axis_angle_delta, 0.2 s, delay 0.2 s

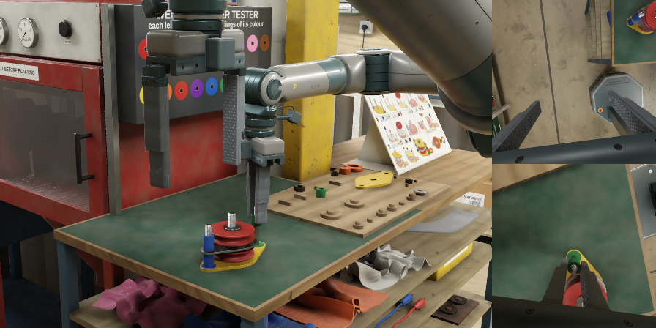R 587 22 70, 0 0 -100, -87 49 0, 23. L 408 419 282, 0 0 -100, 0 -100 0, 128. Base. Camera -68 985 474, 56 -79 -25, -81 -58 2

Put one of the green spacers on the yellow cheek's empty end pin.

right position: 0.0 -0.1 -4.2; rotation: -0.11 0.99 -0.01 0.1; gripper: 3.4
left position: 0.0 0.0 0.0; rotation: 0.75 -0.66 0.04 0.1
base: 0.0 0.0 0.0
